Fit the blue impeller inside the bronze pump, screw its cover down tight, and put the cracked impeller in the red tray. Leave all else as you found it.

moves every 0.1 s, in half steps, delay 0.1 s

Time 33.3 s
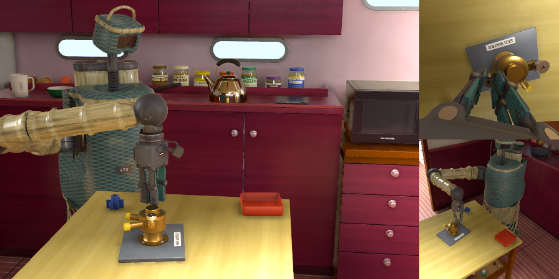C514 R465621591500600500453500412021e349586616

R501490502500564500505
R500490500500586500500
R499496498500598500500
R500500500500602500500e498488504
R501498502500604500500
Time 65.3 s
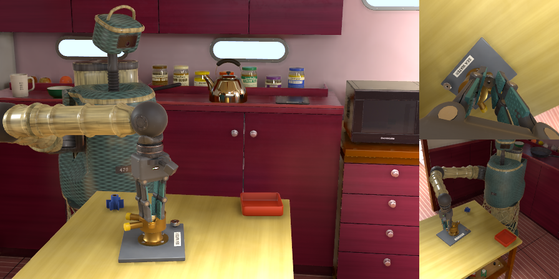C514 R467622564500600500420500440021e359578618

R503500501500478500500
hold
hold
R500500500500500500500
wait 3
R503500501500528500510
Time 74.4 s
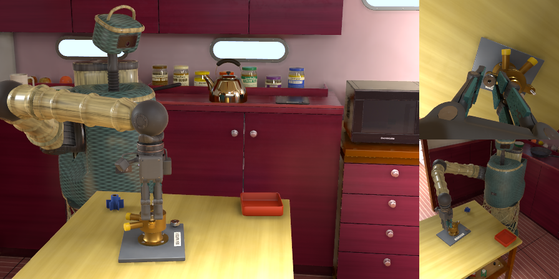C514 R467621564500600500498500600027e362564624

R501498502500608500500
R500500500500608500500
R500500500500608500500
R500498500499608498500
R500498500500608500500
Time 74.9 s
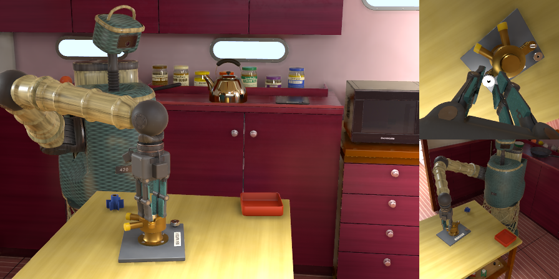C514 R467621564500600500583500555027e364557627

R501500502500608500500
R501500502500608500500
R500498500499608498500
R500498500499608498500
R501500502500610500500
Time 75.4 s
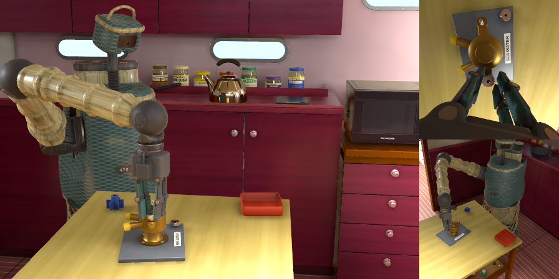C514 R467621564500600500595500468027e368549632

R501500502500610500500e527464526
R502502503500612500500
R500500500500614500500
R500500500500606500500
R500500500500590500500
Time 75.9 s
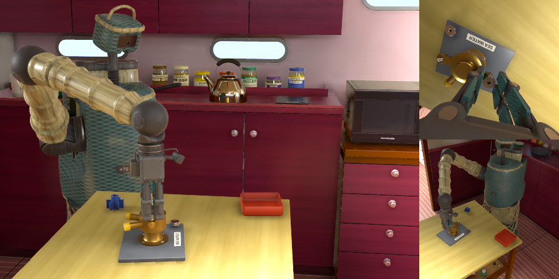C514 R467621564500600500511500401027e374540638

R501498502499550498488
R500498500499488498500
R498500501500436500500
R501500502501404502500
R503500501500392500500
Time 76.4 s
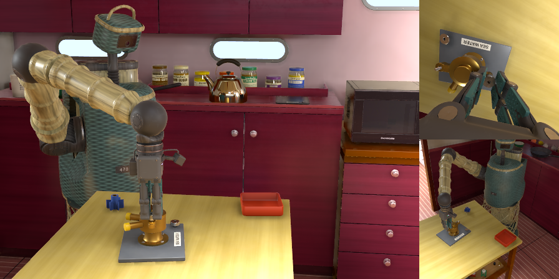C514 R467621565500600499502499400021e375539640

R503500501500386500493
R503500501500384500500
R503500501500388500500
R503500501500390500500e482530481
R502502499500390500500
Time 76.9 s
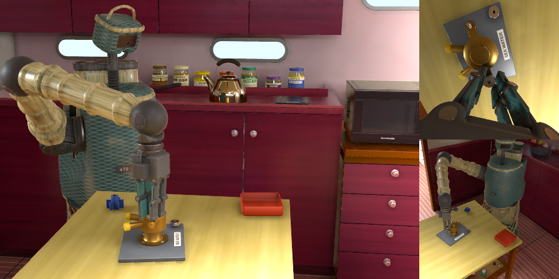C514 R467621565500600499591500458021e368547633

R503502501502390499500
R503502501502390499500
R503502501500390500500
R503502501500392500504
R503502501500392500500
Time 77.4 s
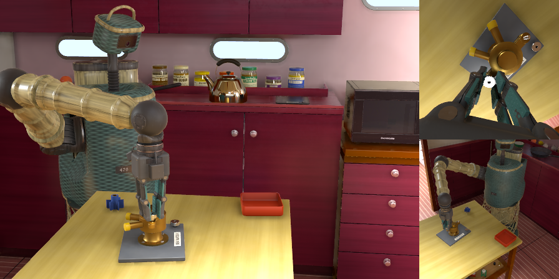C514 R467621565500600500589500546021e364556628

R503502501500390500500
R503502501500390500500
R503502501500390500500
R503502501500390500500
R503502501500390500500
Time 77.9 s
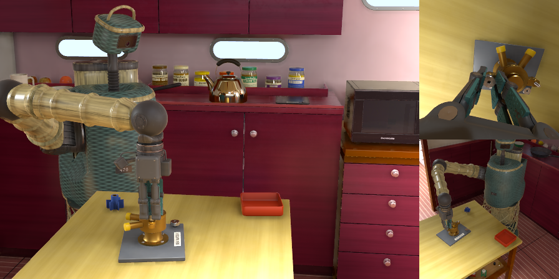C514 R466621564500600499499501600021e361563624

R503502501500394500500
R503502501500394500500
R503502501500394500500
R503502501500396500500
R502502503500396500500
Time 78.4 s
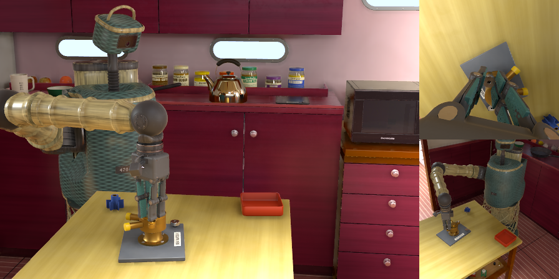C514 R467621564500600499422500562021e360569621

R502502503500396500500
R503502501501394502500
R503502501501394502500
R502502503500396500500e501524490
R501500502500406500500
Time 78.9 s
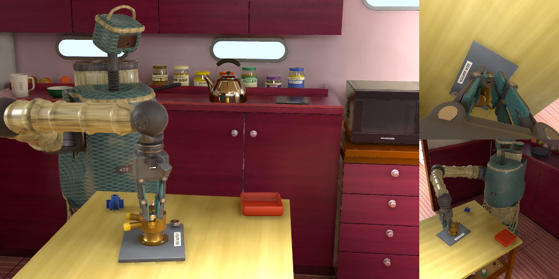C514 R467621564500600500408500462021e360575619

R501500502500420500500
R501496502500450500500
R501490502500480500500
hold
hold
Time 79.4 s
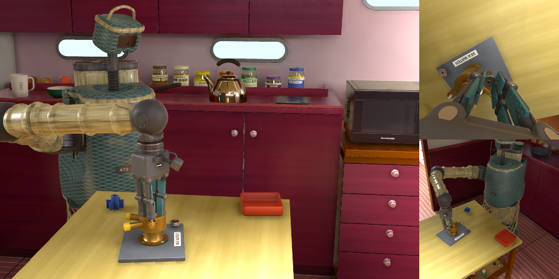C514 R467620564500600500437500423021e360578618

R501498502
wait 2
R501490502
R503480501500502500500
R512478497500508500500
R525484491500518500500
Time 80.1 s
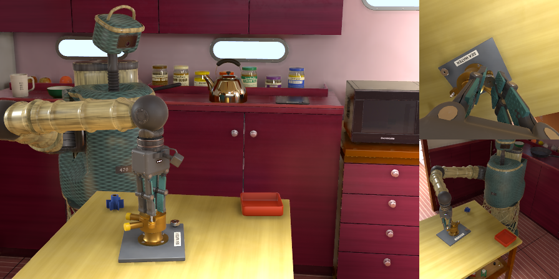C514 R467617564500600500436500424021e360576619

R544494480500530500500
R559502473500542500500
R558524476498550501500
R543548481497554499500
R521574488499554498500
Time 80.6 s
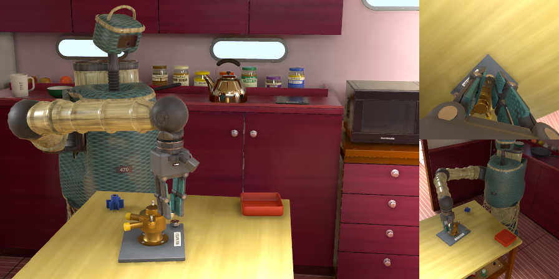C514 R480619559499600500413499450021e376576620

R508590494499554498500
R502584499499546498500
R500564500500534500500
R499540503500520500500
R501526502500508500500
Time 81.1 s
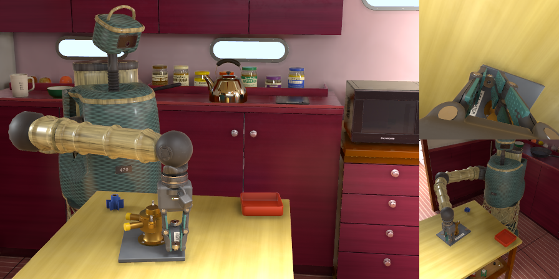C514 R481639558500600500401500489021e377584618

R500510500
R500506500
hold
hold
R500500500500500500500
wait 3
R500500500500500500515
hold
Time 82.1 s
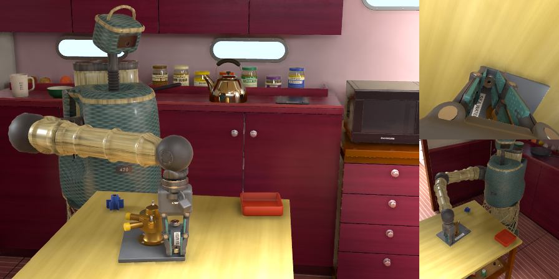C514 R482641558500600500400500491021e376585617

hold
hold
hold
R500490500
R498478501
R499456503
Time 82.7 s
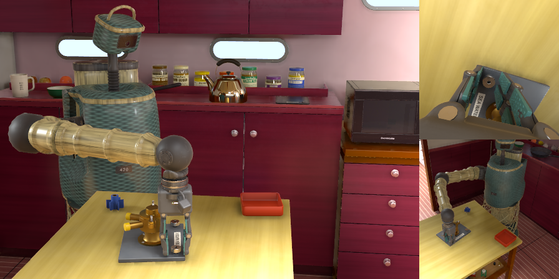C514 R482641558500600500400500491036e376585617

R501434502
R499416503
R492410510500500500518
R482424527
R467446541
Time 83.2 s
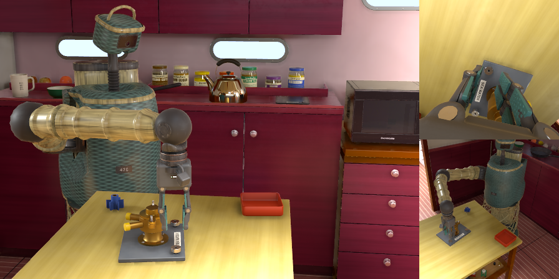C514 R481625558500600500400500491037e377577620

R452472561
R443488569
R448498563
R463502549
R480510528
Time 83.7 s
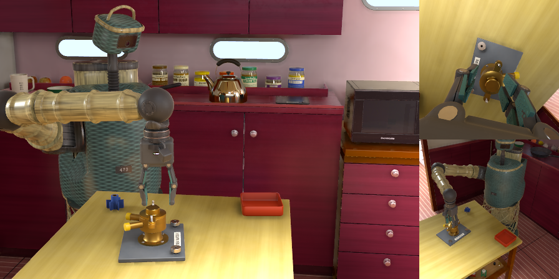C514 R469615574500600499400500491054e358570621

R492514513
R498512504
hold
hold
R500500500500502500500
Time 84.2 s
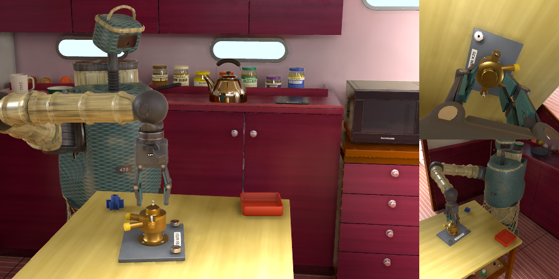C514 R466617577500600500400500491054e354570621

hold
hold
R501500502500500500485
R501506502
R500514500
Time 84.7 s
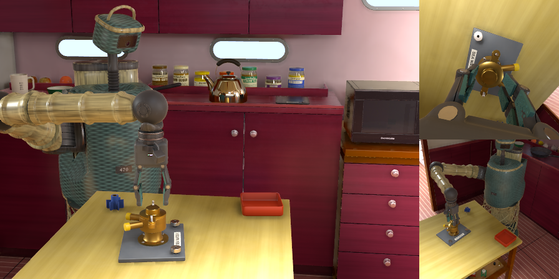C514 R466617578500600500400500492047e353570621

R500522500
R500524500500502500500
R500520500
R500514500
R501508502
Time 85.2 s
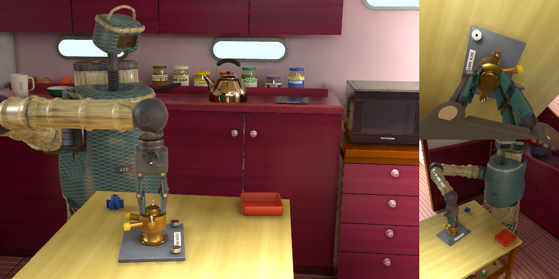C514 R466622577500600500400500493039e353573620

hold
hold
R500500500500500500489
hold
hold
hold
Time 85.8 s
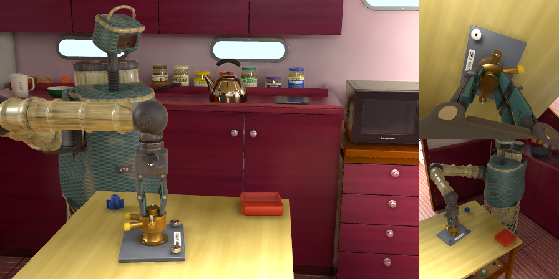C514 R466623577500600500400500493034e353573620

hold
R501498502500500500494
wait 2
R501490502
R501480502
R501470502
R503468501
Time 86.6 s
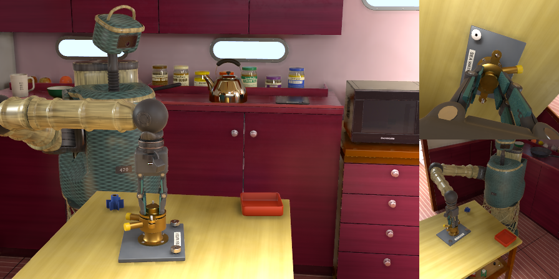C514 R466622577500600500400500493034e353572620

R508468502
R519470504
R545478503
R573486505
R593494506
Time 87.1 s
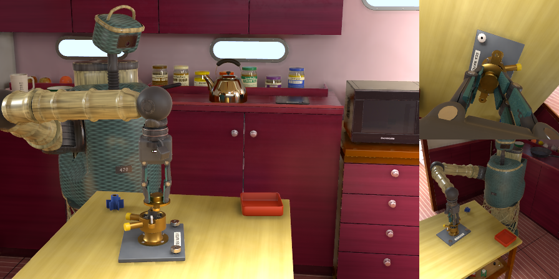C514 R469615578500600500400500493034e358569621

R598498507
R591508507
R580522505
R553548501
R529572500
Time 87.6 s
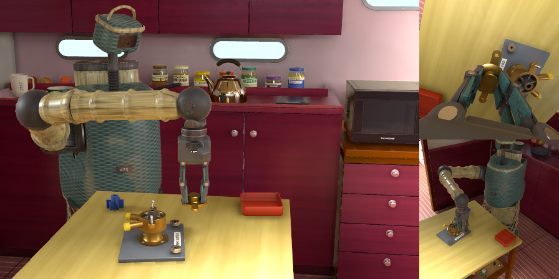C514 R494616579500600500400500493034e382571623

R510590501
R503592501
R500578500
R498558501
R498536501
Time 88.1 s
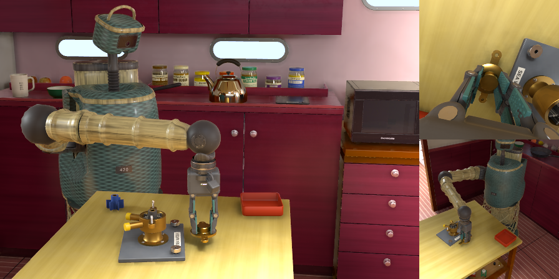C514 R498638579500600500400500493034e385581620

R500520500
hold
R501502502
hold
hold
R500498500
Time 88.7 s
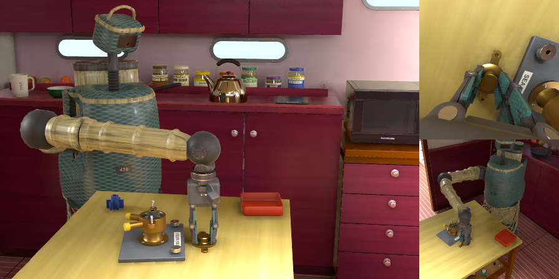C514 R498643579500600500400500493034e384583619

hold
hold
hold
R501500502500500500514
hold
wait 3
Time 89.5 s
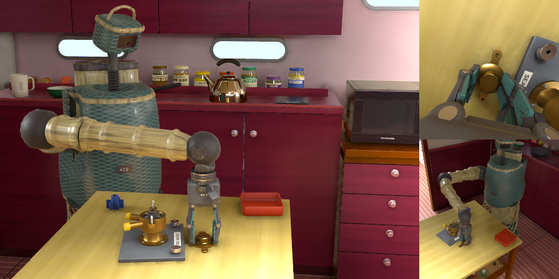C514 R498643579500600500400500493048e384583619

R500492500
R498482501
R498460501
R500440500
R500418500
R498404501500500500492
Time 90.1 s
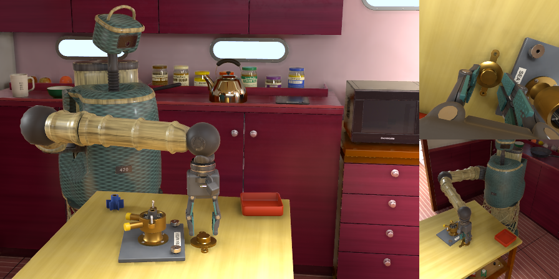C514 R498636579500600500400500493048e384580620

R481410501
R463428498
R436456494
R412478494
R400492494
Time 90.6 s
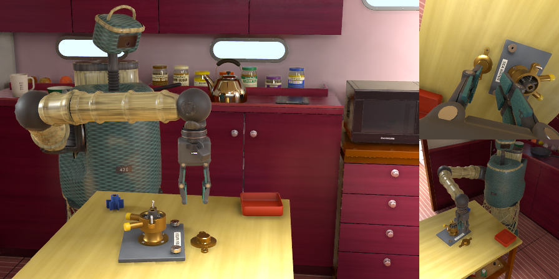C514 R490615579500600499400500493040e378570623

R399498493
R417502495
R439506495
R467512498
R488518501
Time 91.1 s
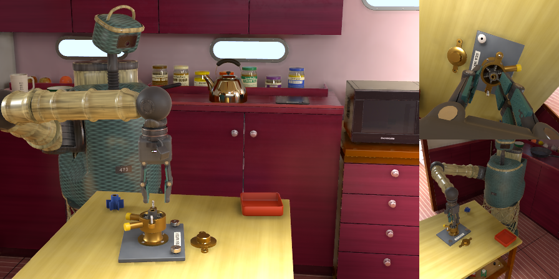C514 R469615577501600499400501493040e355569621

R498514501
hold
R500500500
hold
hold
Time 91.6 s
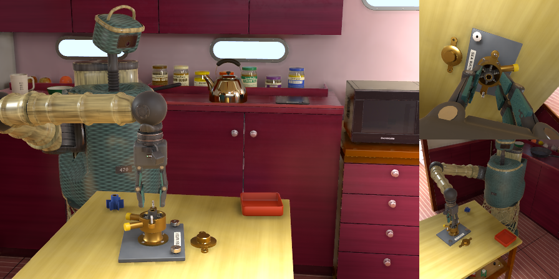C514 R465617577500600500400500493040e353571621

R500508500500500500486
R501516502
R501526502
R501528502
R501524502
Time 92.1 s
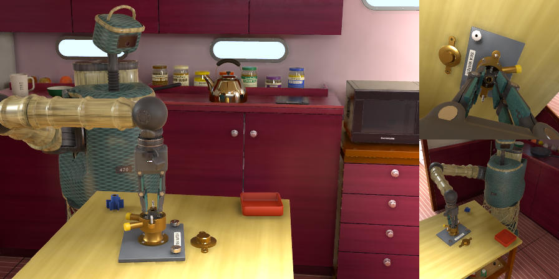C514 R466622577500600500400500493026e353572621

R500518500
R500510500
hold
hold
R501498502500500500474
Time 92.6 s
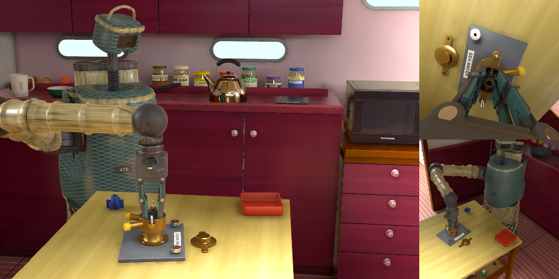C514 R466625577500600500400500493026e353574620

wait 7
R501498502
hold
hold
R501492502
R501486502
R501478502
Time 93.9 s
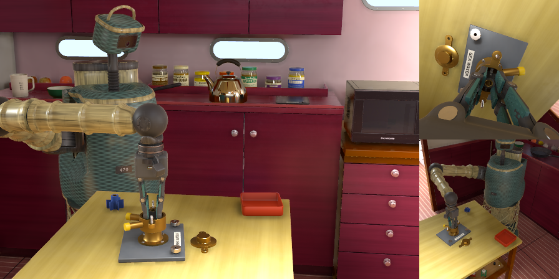C514 R466625577500600500400500493019e353574620

R501472502
R501472502
R501476502
R501476502
hold
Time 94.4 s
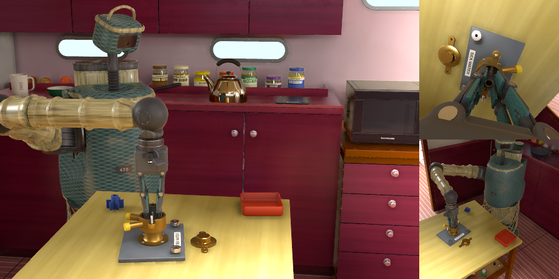C514 R466621577500600500400500493019e353572621

hold
hold
R501488502
R501476502
R502460503
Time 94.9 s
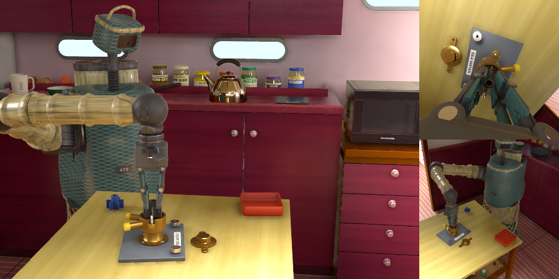C514 R466618577500600500400500493019e354571621

R504456507
R525458519494500494500
R546462537486500486500
R567470554477500479500
R580478562475500476500
